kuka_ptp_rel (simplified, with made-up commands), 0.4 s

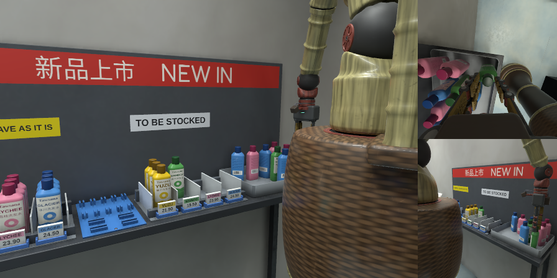R joints 60 24 38 87 0 32 44, 316 -485 147, 0 0 -100, -97 24 0, 39. Torso joints 417. Base. Camera -35 662 368, 58 -80 -16, -81 -59 0

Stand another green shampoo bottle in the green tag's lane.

GRIP(18.5)
